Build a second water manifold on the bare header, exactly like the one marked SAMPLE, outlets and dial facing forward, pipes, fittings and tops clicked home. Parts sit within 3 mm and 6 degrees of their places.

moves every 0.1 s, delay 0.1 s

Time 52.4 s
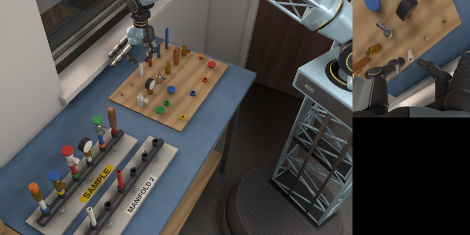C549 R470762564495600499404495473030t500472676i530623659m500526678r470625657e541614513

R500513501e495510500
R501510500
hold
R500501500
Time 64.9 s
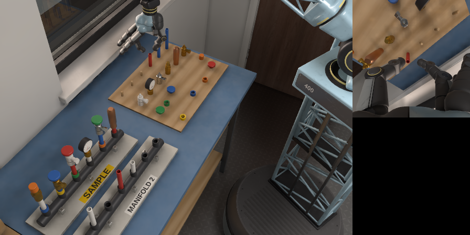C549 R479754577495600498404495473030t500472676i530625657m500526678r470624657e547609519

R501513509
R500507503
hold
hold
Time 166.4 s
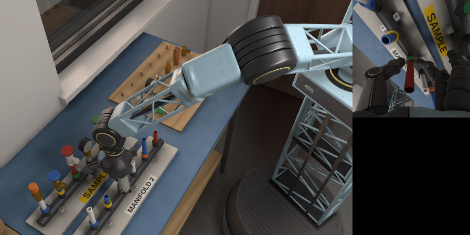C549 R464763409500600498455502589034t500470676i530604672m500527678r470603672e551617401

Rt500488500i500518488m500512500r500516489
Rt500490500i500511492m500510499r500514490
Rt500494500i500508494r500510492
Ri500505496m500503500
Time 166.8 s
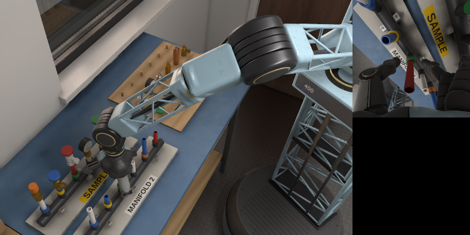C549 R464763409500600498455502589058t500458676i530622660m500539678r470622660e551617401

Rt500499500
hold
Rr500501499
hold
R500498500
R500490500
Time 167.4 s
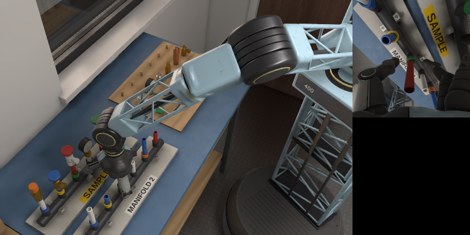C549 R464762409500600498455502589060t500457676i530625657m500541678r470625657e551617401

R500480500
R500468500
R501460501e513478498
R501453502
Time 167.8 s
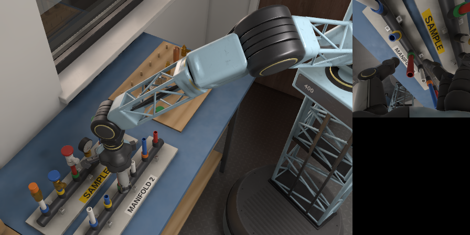C549 R464750409500600498455502589060t500457676i530625657m500541678r470625657e555609401

R501449504
R501451515501497500500
R503458529501495500500
R505471542500494499500
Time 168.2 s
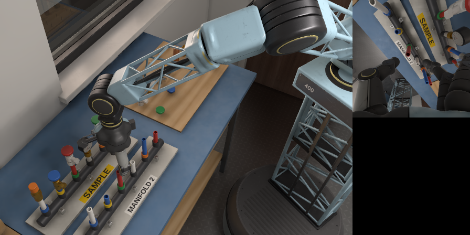C549 R465729416499600499452500588060t500457676i530625657m500540678r470625657e561596406

R505483550501492499500
R505493554501491500500
R506499554501491500500
R507503555501492500500e492494524
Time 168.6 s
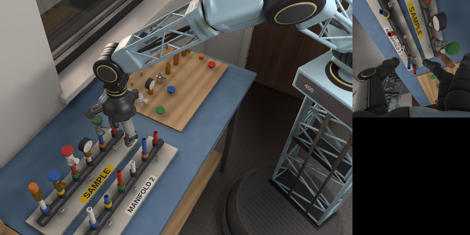C549 R467725438499600500441500581060t500457676i530625657m500540678r470625657e560588418

R506506555501492500500
R506509554501492500500
R506510554501492500500
R507510554501491501500
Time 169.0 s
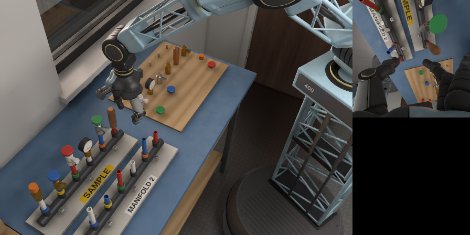C549 R469728462499600501431499573060t500457676i530625657m500540678r470625657e555587430

R506510553501491501500
R506511553501492501500
R506514553501492501500
R506516553501492501500
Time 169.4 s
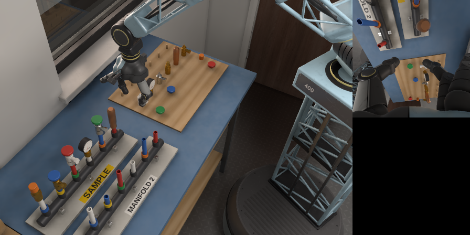C549 R471734486497600502422497562060t500457676i530625657m500540678r470625657e550587445

R506519551501492501500
R506523549501493501500
R505526545501493501500
R504529538500494501500e486518528
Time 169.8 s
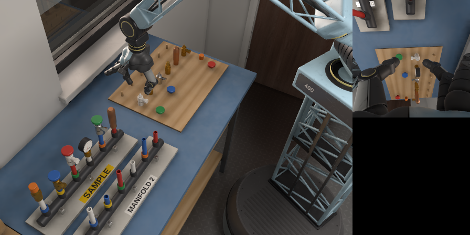C549 R473743507496600502415496553060t500457676i530625657m500540678r470625657e544592460

R504531529500496501500e486520523
R503530519501497500500e488519519
R501527513e490516515
R501522507e492514509
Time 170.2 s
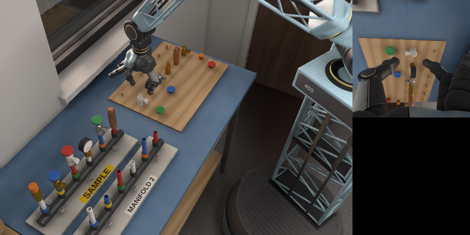C549 R474757517497600502413496548060t500457676i530625657m500540678r470625657e538600469

R501517502500500501500e494510505
R501509500
hold
R500500501
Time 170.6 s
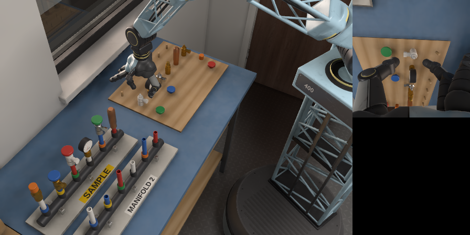C549 R474761518496600502413495548060t500457676i530625657m500540678r470625657e537603470

hold
R500501500
R501507499
R501515499
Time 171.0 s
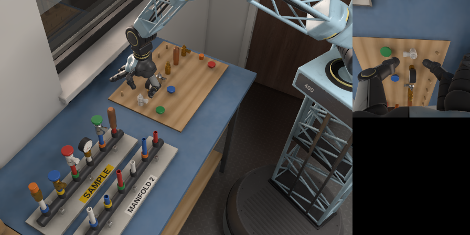C549 R475762518496600502413495548060t500457676i530625657m500540678r470625657e536604470

R500521500
R499522500
R499518499
R500514499
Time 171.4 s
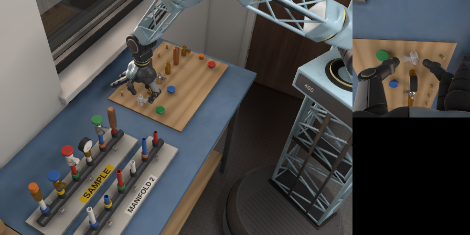C549 R474771518496600502413495549060t500457676i530625657m500540678r470625657e533610472

R501507500
R501502500
hold
hold
R500502500t500502500m500498500
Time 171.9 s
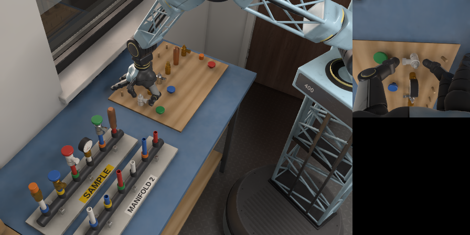C549 R474773518496600502413495548060t500457676i530625657m500540678r470625657e533611473

R501503500t500505500m500495500
Rm500495500
R500500499t500505500m500494500
Rt500505500m500494500
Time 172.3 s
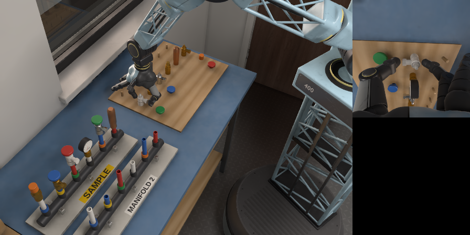C549 R475774518496600502413495548052t500461676i530625657m500536678r470625657e533612473

Rt500505500m500494500
Rt500505500m500494500
R500499500t500505500m500499500
R500494500t500505499m500490497r500499501
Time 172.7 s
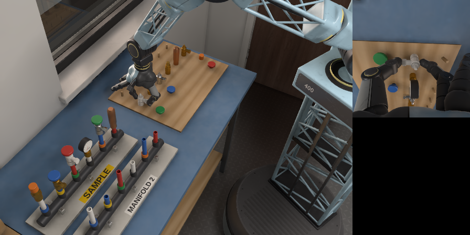C549 R474774517496600502413495548043t500465676i530625657m500531679r470625657e533612473

R500489500t500516495i500496503m500473490r500494505
R501485500t500527490i500492506m500457480r500493506
R501484500t500530489i500492507m500455479r500492506
R500485500t500530489i500492506m500455479r500492506
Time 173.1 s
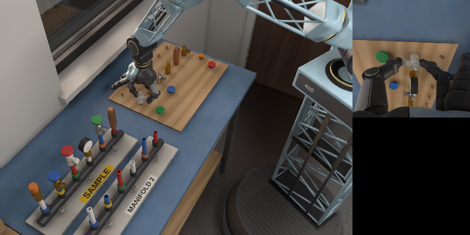C549 R475769517496600502413495549039t500467675i530619662m500529677r470619661e535608472

R500489500i500492506r500492506
R499494500i500492506r500492505
Ri500497502r500492505
Rr500492505
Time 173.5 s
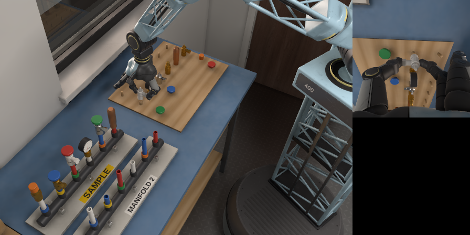C549 R474765518496600502413495548038t500467675i530607671m500529677r470610668e536606471

Rr500492505
R500498499r500492505
R500490499r500491504
R500481498
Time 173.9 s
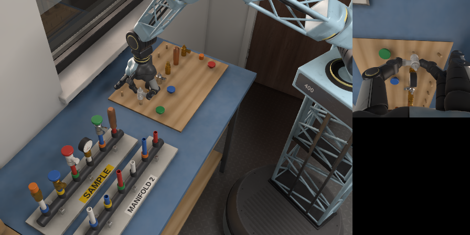C549 R474765517496600502413495548038t500467675i530605672m500529677r470600674e536605471

R500471494
R500464488
R499459479e516475475
R498458470
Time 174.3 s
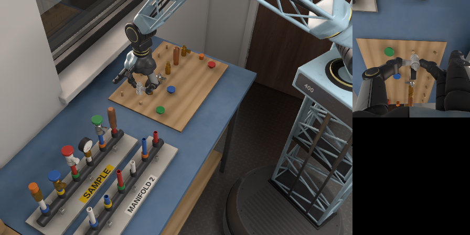C549 R474751514495600502413495548038t500467675i530605672m500529677r470595676e542595464

R496462462500499499500
R495466458
R496472455
R496475452500500499500
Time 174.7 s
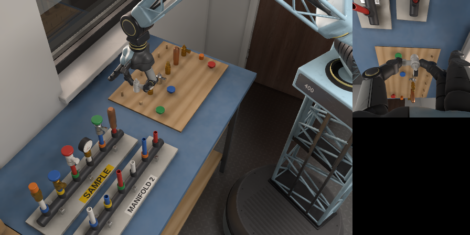C549 R473735497495600502412495548038t500467675i530605672m500529677r470595676e550585451

R496478450
R495481449
R495484448500499499500
R495486448
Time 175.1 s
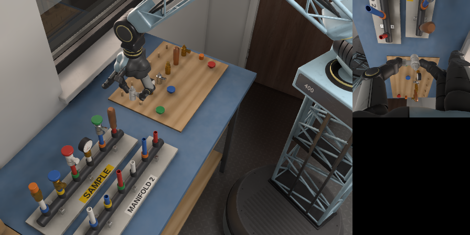C549 R471726475496600502412495548038t500467675i530605672m500529677r470595676e557581438

R496487448
R495487448500500499500
R495487448e510502472
R495489447e510503473
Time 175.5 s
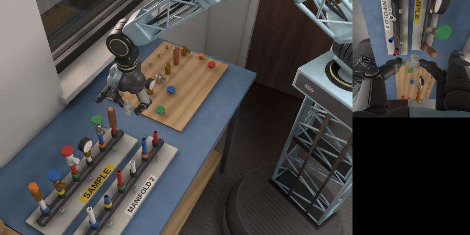C549 R469720452497600503412496547038t500467675i530605672m500529677r470595676e562581426

R495491447e509504475
R496494447499499499500e507506477
R495499447
R495504449
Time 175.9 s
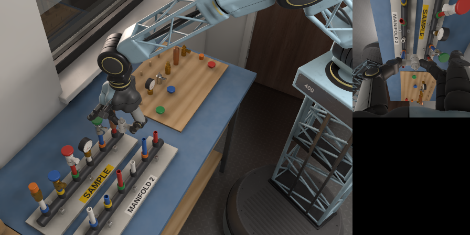C549 R468717429498600502412497547038t500467675i530605672m500529677r470595676e566584416

R496511455
R497518463500500500500
R497523475
R498524485
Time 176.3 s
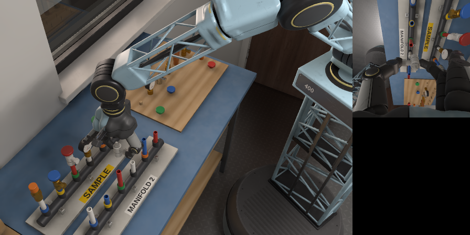C549 R466723410499600503411498546038t500467675i530605672m500529677r470595676e564591408

R499521492
R500516497
R501509500
hold
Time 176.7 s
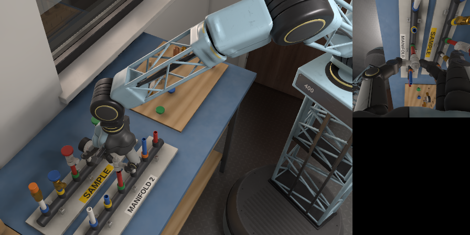C549 R466731407499600502411498546038t500467675i530605672m500529677r470595676e562595406

hold
hold
R500503500
R500506500499499500500
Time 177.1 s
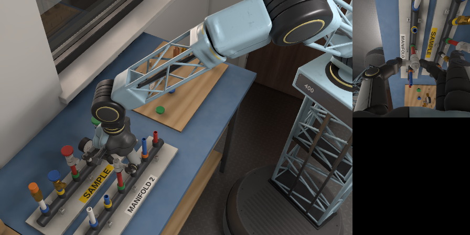C549 R466731407498600502411497546038t500467675i530605672m500529677r470595676e562595406

R500507500
R500506500
R500506499
R500507499
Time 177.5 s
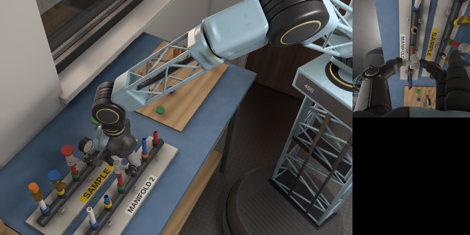C549 R466734407498600501411498546038t500467675i530605672m500529677r470595676e561596407

R500508500
R500509501
R500509500
R500511500
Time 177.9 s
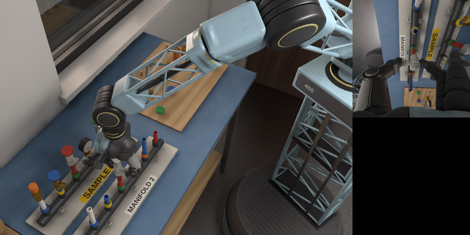C549 R466737407498600501411498546038t500467675i530605672m500529677r470595676e559598406

R500510500
R500510501
R500514501t500530488i500503498m500456480r500499501
R500516500
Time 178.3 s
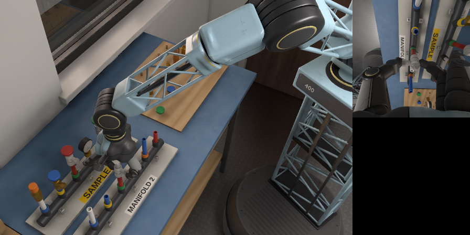C549 R466739407498600501411498546038t500467675i530605672m500529677r470595676e559599406

R500513500
hold
hold
R500505500
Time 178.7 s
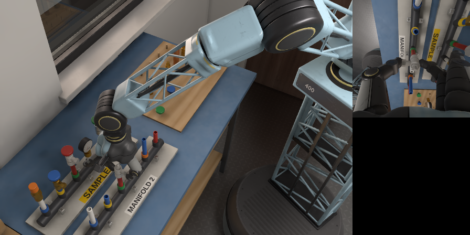C549 R466740407498600501411497546038t500467675i530605672m500528676r470594677e558599406

R500499500
R500497500
R500497500
R500497500
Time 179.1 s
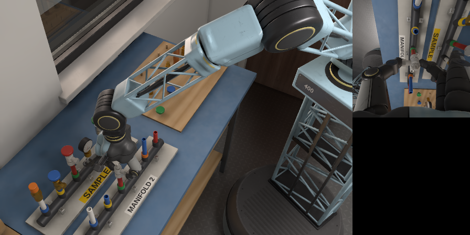C549 R466740407498600502411498546038t500467675i530605672m500529677r470594677e559599406

hold
hold
R500499500t500515496i500502499m500476492
R500500500t500499500i500501500m500499500
Rm500501500
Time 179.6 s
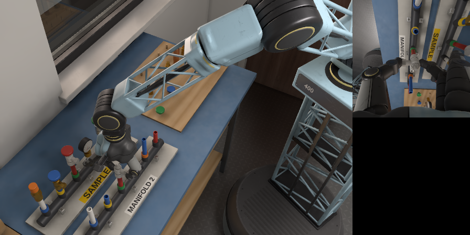C549 R466740407498600501411498546039t500467675i530606672m500529678r470594677e559599406

R501501500
Rt500500499
R500499500t500499500i500501499m500501500r500502499
R500491500t500495500i500503498m500504500r500504498
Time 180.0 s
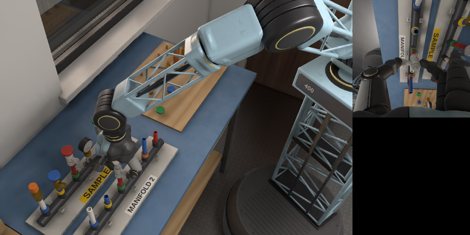C549 R466739407498600501411498546044t500465675i530604673m500532678r470594676e559598407

R500481501t500491501i500511492m500509500r500516491
R501470503t500492501i500511492m500508500r500517491e512485500
R501465508t500496501i500517488m500505500r500516490
R503469523t500500501i500514489m500501500r500515490
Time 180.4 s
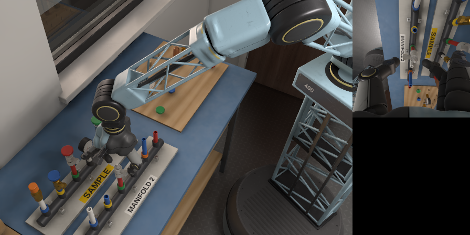C549 R466728408498600501411498546059t500457676i530610669m500540678r470611667e563592408

R505479542t500501500i500511492r500513490
R507492552500501500500
R507501553i500505496
R507507553i500505495r500503497
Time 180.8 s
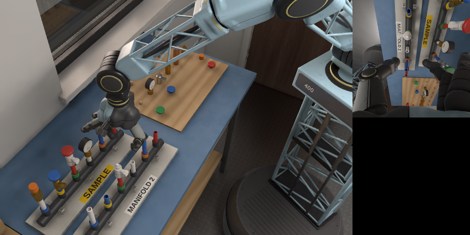C549 R469723429497600501411497546058t500458676i530621660m500540678r470622659e563585418

R507509553
R507510554i500503497
R507510553i500503497
R507510553501501501500i500503497r500504496
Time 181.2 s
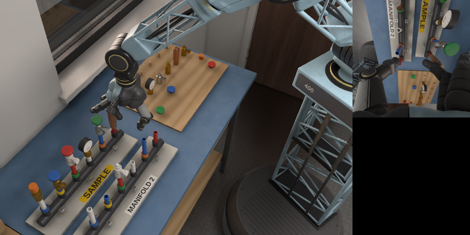C549 R471727452498600501411497546058t500458676i530621660m500540678r470622659e559583429

R507511553i500503497
R508510552i500503497
R507510552i500503497e490503526
R507510553e489504527
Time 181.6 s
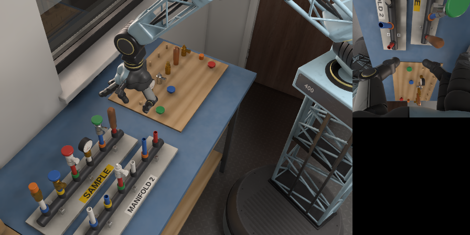C549 R474732475497600502412496547058t500458676i530619662m500540678r470622659e555583441

R507510553i500503497e489504529
R507510553i500503497e490504531
R508511553500501501500i500503497e491506532
R508511553e492506532
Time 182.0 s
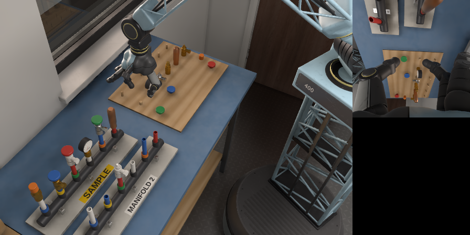C549 R477737499496600502412496547058t500458676i530616664m500540678r470622659e550585454

R507511552i500505496e491508533
R506512551i500506495e491509533
R507515549e491512533
R506518544i500505496e491514531
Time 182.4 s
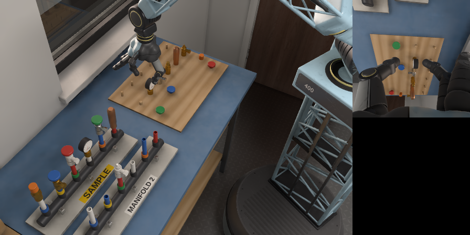C549 R479742521496600502412496548058t500458676i530619662m500540678r470622659e546590469

R505520537501501501500i500505496e491515528
R504522527i500505496
R502522519i500503497
R502520511
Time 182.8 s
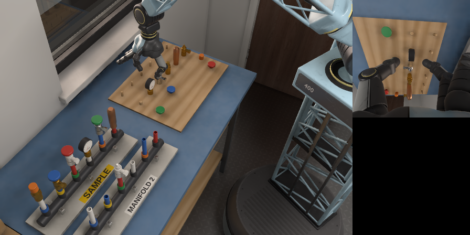C549 R481752534496600502413495548058t500458676i530623658m500540678r470622659e541597479

R501516504
R501509501
hold
hold
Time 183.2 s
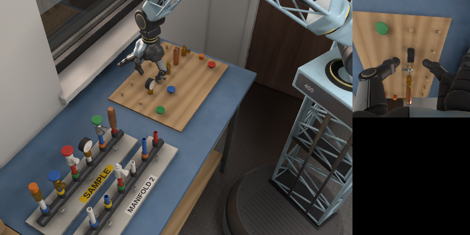C549 R481756535496600503413495548058t500458676i530624657m500540678r470622659e540599481

hold
hold
R500507500t500504500m500497500r500503498
R500514500t500507500m500493500
R500518501t500510500m500490500
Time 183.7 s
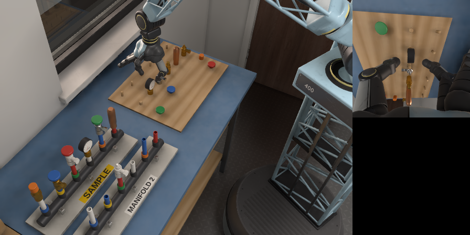C549 R481759535496600503413495548053t500461676i530624657m500537678r470623658e539601482

R500519501t500503499m500495499r500501499
R500516500t500513497i500495504m500481495r500496504
R500512500t500502500i500501500m500499500r500501500
R501506500t500502500i500501499m500498500
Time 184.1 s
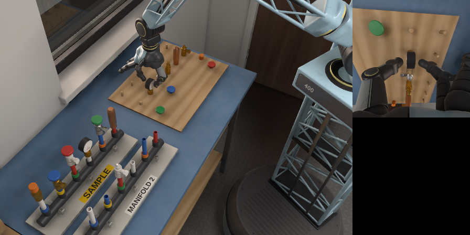C549 R481766535496600502413495548029t500470675i530622659m500523675r470623659e537606484

R501502500t500511497i500497502m500486496r500499501
Rt500500501i500501499m500502502r500501499
R500500500
Rm500511503
